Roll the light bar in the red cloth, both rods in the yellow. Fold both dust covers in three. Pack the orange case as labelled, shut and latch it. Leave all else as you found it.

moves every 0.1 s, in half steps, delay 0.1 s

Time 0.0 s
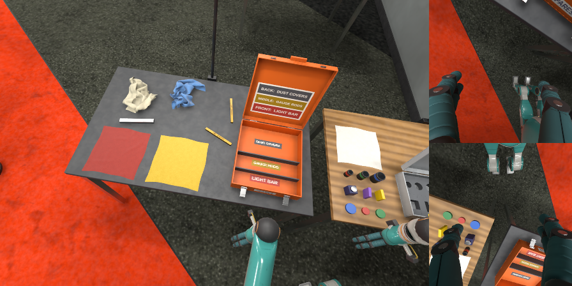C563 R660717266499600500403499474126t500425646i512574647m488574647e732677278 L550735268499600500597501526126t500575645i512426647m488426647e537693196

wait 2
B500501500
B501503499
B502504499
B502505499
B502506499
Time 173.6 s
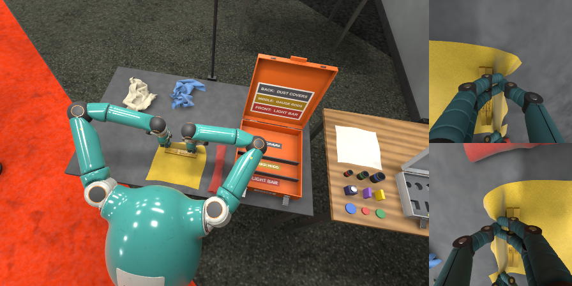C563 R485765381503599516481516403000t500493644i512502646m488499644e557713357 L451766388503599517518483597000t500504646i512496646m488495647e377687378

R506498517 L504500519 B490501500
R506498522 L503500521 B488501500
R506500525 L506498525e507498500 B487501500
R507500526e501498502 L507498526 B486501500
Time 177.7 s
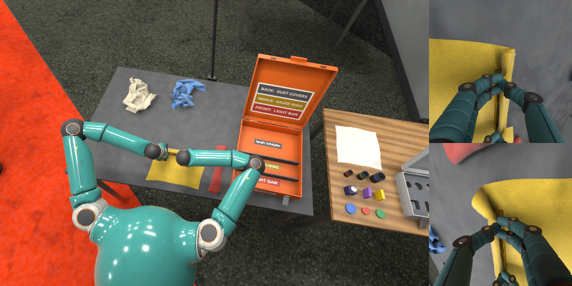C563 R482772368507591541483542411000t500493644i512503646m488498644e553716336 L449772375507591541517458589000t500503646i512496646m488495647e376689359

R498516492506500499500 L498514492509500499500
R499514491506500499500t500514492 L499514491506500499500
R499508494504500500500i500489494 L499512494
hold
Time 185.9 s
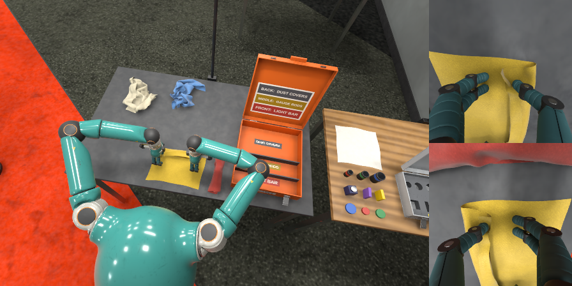C563 R489775361501600500481500402041t500471646i512528647m488528647e558720333 L442775368499600500518500598040t500529645i512472646m488472647e372694360

R472502503 L526502493
R463502504t500501500 L535502493
R456504505 L540502492
R449498508e469496521 L547500493t500503501
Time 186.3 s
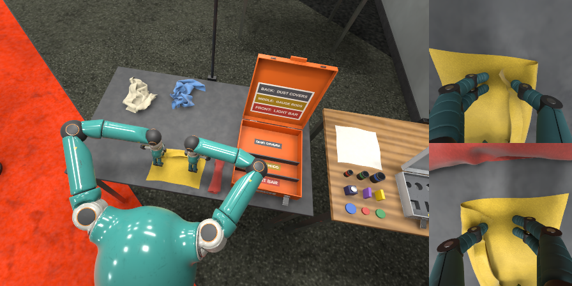C563 R488776361503600500478500403042t500469646i512528647m488528647e556720334 L442775368497600501515500599037t500526645i512472646m488472647e373693360

R467500508 L528502497
R477498505 L521500497t500501500
R487500501 L512500497
R496500500
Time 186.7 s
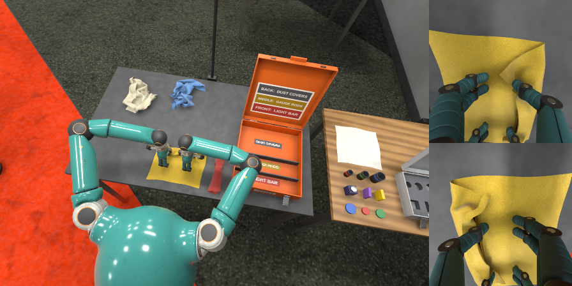C563 R479776362500600500481500402040t500471646i512528647m488528647e550720338 L451776366499600500519500598040t500529646i512472646m488472647e380694362

hold
hold
hold
R506490499 L504498500
R512480497 L509498499
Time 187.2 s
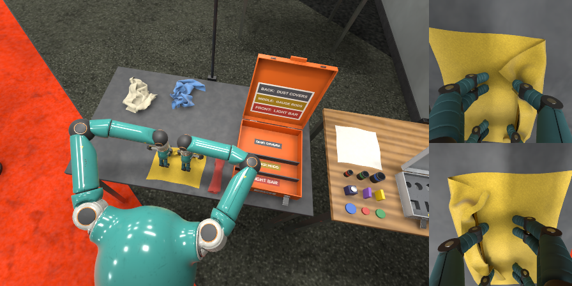C563 R479775362500600500481500402040t500471646i512528647m488528647e550720338 L451775367500600500519500598040t500529646i512472646m488472647e380694362

R515476498 L511498498
R517478497 L511500498499500498500
R517478497 L511500498
R519478496 L511500498
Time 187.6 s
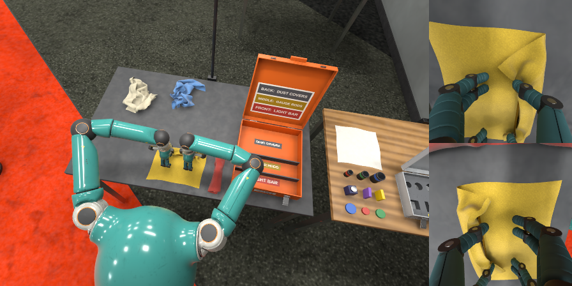C563 R482770362500600500481500402040t500471646i512528647m488528647e553717336 L453775366500600500519500598040t500529646i512472646m488472647e382694362

R524480493 L512498497
R527484491 L515498498
R530486491 L518498499
R530486491 L520500498
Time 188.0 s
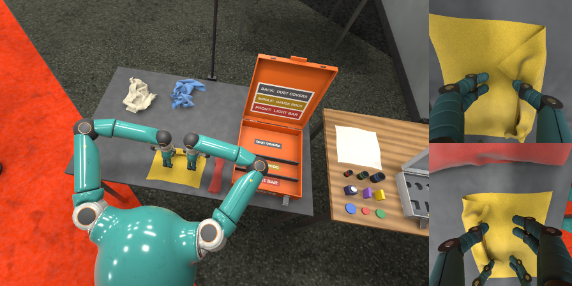C563 R487766360500600500481500402040t500471646i512528647m488528647e556715333 L456775366500600500519500598040t500529646i512472646m488472647e384694363

R532486490 L520500498
R532488490 L520500498
R532488490 L518500499
R530486489e522486475 L518500499e518492499
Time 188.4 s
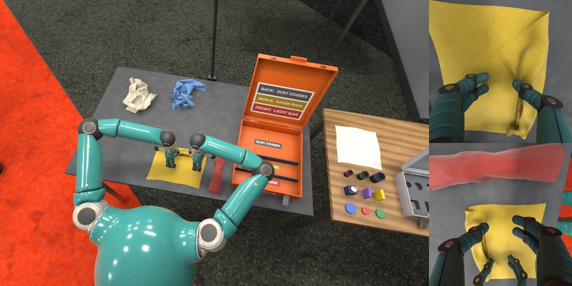C563 R494764358500600500481500402040t500471646i512528647m488528647e561714329 L460775365500600500519500598040t500529646i512472646m488472647e388694363

R530486489 L520500498e521496499
R532488488 L522498498e521496499
R532490488 L524500497e522502501
R531492486 L526500496
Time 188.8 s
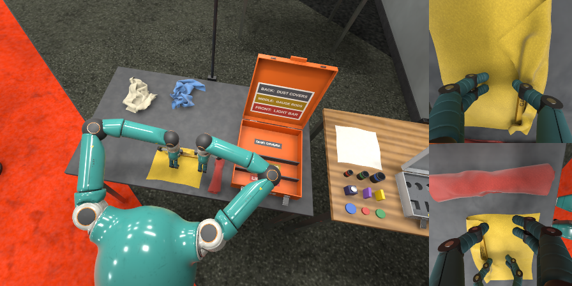C563 R500761356500600500481500402040t500471646i512528647m488528647e567712323 L464775365500600500519500598040t500529646i512472646m488472647e392693363

R532494483 L526500496
R534494482 L528498497
R534494482 L530500496
R531494481 L529502494
